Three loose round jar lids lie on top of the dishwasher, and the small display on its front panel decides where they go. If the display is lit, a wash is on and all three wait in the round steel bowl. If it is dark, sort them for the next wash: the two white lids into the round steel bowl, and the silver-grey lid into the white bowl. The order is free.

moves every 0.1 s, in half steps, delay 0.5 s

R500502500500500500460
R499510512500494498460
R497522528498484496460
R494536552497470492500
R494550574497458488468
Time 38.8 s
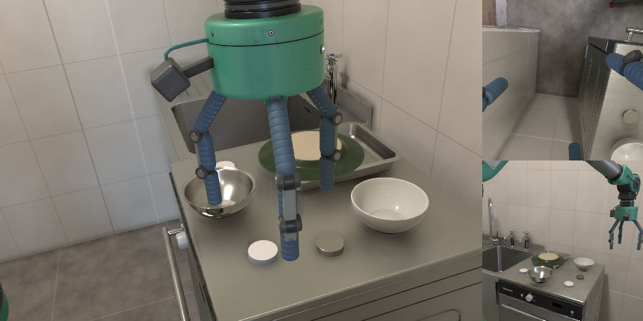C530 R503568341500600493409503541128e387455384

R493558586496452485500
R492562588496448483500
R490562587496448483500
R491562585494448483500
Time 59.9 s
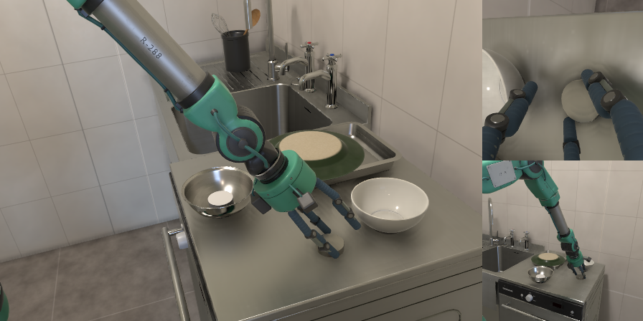C530 R534640416558582503464529411064e408482411

R588476542500494498500
R594502543
R590514540500496498500
R576516537500496498500
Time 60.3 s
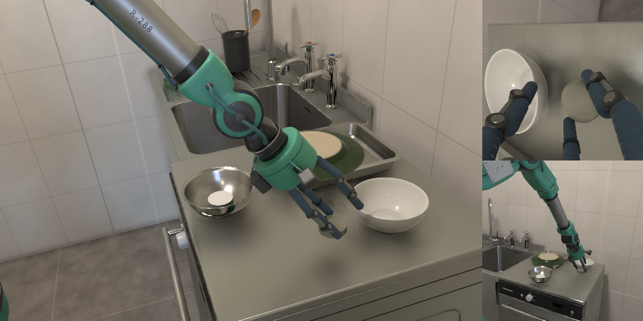C530 R535626417559581503464529411064e404474411

R553510526
R536508516502498498500
R517506508
hold
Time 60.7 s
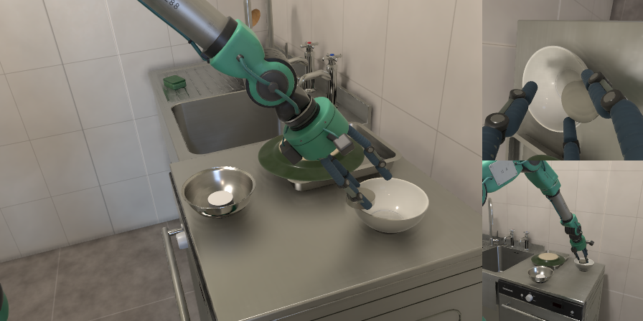C530 R552619425559580504467529410064e411477414

hold
hold
R500520500500500498500
R500538500
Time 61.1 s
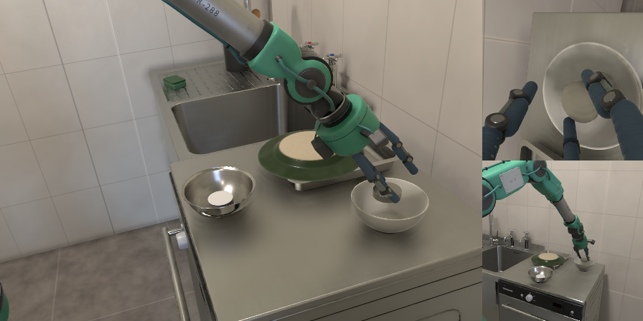C530 R565621432559580506469530410064e419485417

R500554500
R500554500
R500550500
R500540500
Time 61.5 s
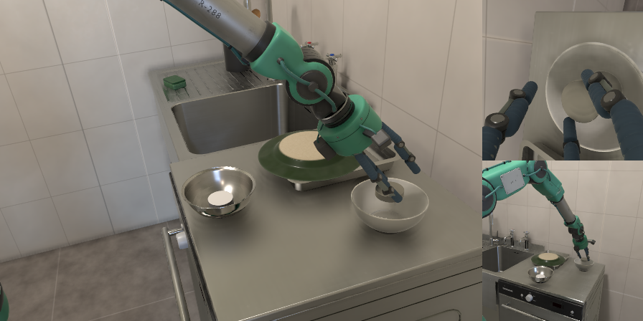C530 R566621432560580507469530410064e420486417

R500524500
R498518500
hold
hold
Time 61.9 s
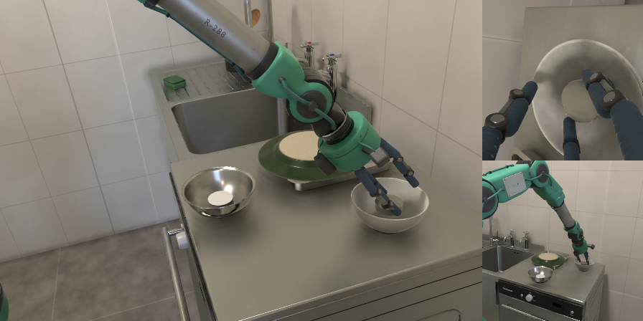C530 R566631432560580507470530410064e423491417

hold
R500502500
R500502500498500500506
hold
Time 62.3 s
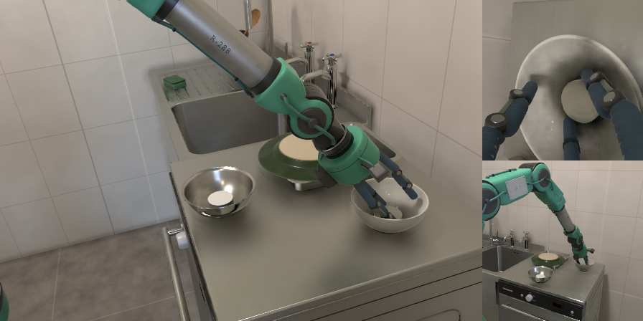C530 R566637432560580507470531410064e426494417

R500502500500500500500
hold
hold
hold
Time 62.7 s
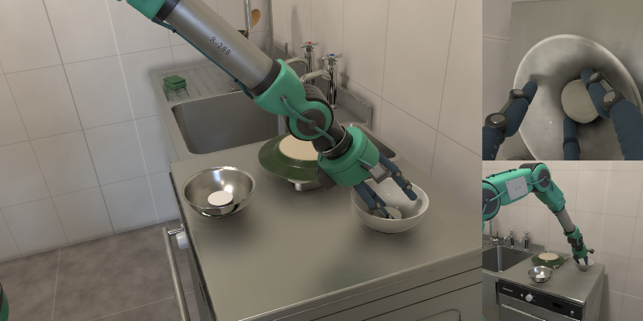C530 R566637432560580507470531410064e426494417

hold
hold
R498484500500500500513
R496462500
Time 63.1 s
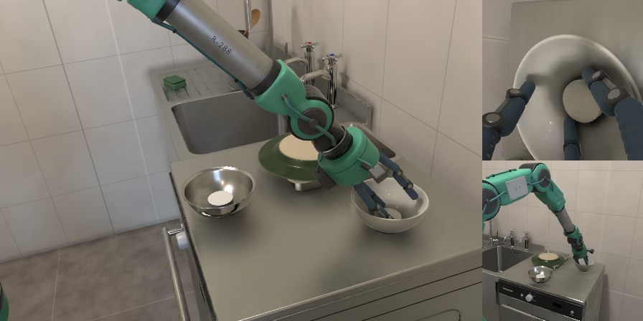C530 R566637432560580506469530410070e426494417

R486434498
R474420497
R464408498
R454412497
R454428495
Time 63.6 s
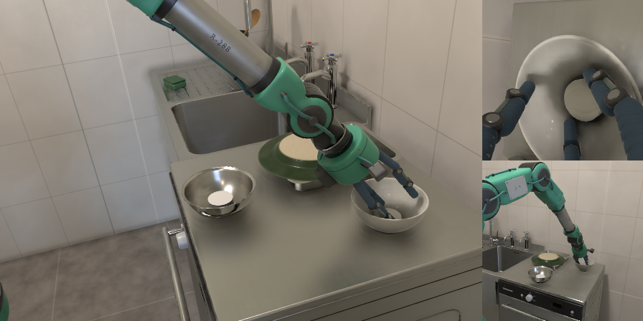C530 R566635432560579506469530410070e425494417

R460442496
R470460497
R480476500
R492490499
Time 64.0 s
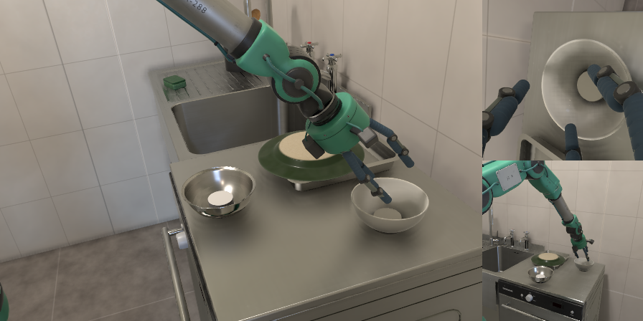C530 R559617431561579506470530410083e416482416

R498498500
R500502500
hold
hold
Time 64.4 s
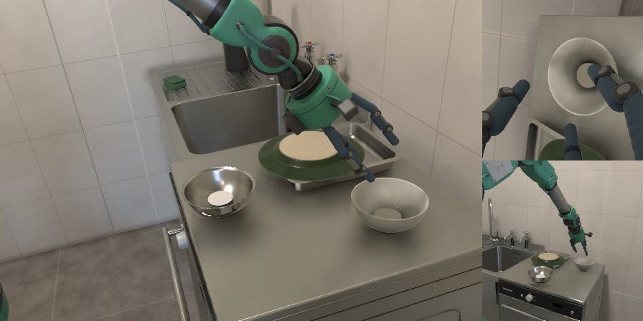C530 R551605430561579506470530410083e405472415

hold
hold
hold
hold
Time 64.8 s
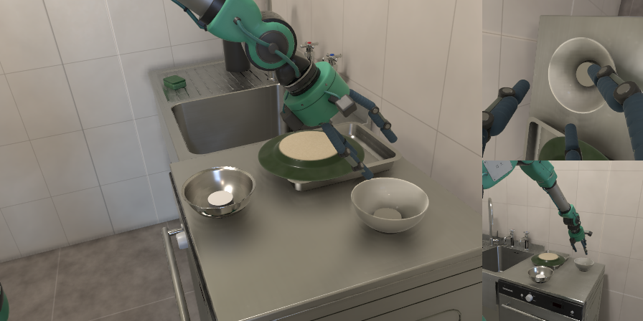C530 R551604430560579506469530410083e403470415

hold
hold
hold
hold
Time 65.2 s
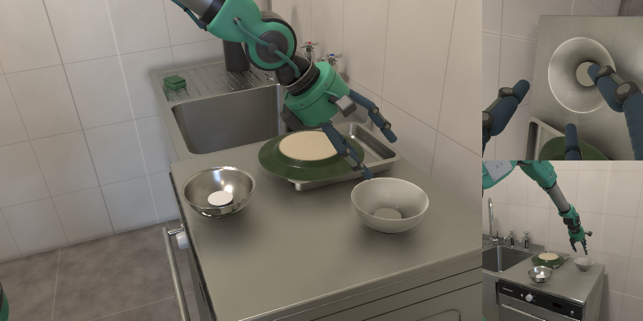C530 R551604430560580506469530410083e403470415

hold
hold
hold
hold
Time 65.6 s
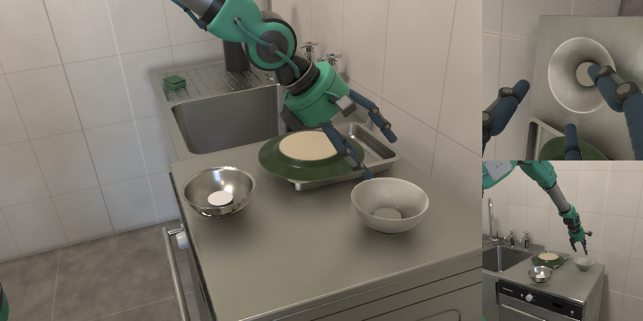C530 R551604430560580506469530410083e403470415

hold
hold
hold
hold
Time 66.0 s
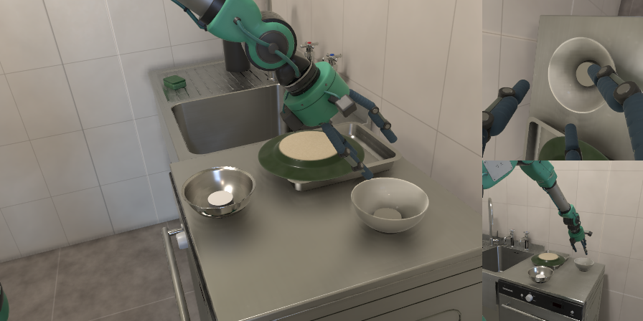C530 R551604430560580506469530410083e403470415

done
